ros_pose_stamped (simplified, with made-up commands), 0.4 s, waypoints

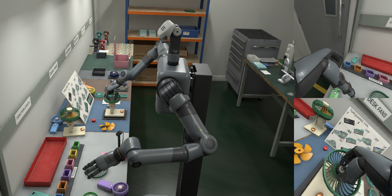R 464 -482 144, 0 0 -100, 100 7 0, 32, tips 16 21 124, 26 70 124, 6 70 124, -13 42 57. L 395 404 233, 45 -46 -76, -71 -70 1, 96, tips 17 13 122, 29 -106 123, 6 -107 125, -18 -107 121. Base. Camera 143 1462 1128, 2 -90 -44, -100 -5 4
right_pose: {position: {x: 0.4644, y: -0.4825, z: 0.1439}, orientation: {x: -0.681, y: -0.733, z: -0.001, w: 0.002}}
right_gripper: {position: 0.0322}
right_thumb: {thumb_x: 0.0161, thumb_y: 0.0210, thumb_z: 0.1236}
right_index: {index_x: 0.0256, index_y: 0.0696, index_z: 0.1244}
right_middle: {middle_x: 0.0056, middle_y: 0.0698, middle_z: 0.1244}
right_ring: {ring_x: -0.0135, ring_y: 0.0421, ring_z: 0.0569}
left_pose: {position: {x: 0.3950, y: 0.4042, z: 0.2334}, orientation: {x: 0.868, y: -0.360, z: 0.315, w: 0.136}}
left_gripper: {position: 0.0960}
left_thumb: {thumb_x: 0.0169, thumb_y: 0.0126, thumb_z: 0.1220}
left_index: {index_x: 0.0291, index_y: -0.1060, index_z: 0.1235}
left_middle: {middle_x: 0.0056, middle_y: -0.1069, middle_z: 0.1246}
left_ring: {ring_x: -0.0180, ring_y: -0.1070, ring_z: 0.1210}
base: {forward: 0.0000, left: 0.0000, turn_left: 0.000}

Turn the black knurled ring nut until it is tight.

right_pose: {position: {x: 0.4652, y: -0.4820, z: 0.1432}, orientation: {x: -0.727, y: -0.686, z: -0.002, w: 0.001}}
right_gripper: {position: 0.0175}
right_thumb: {thumb_x: 0.0179, thumb_y: 0.0373, thumb_z: 0.1196}
right_index: {index_x: 0.0247, index_y: 0.0617, index_z: 0.1226}
right_middle: {middle_x: 0.0056, middle_y: 0.0625, middle_z: 0.1223}
right_ring: {ring_x: -0.0133, ring_y: 0.0414, ring_z: 0.0573}
left_pose: {position: {x: 0.3952, y: 0.4042, z: 0.2332}, orientation: {x: 0.868, y: -0.360, z: 0.315, w: 0.136}}
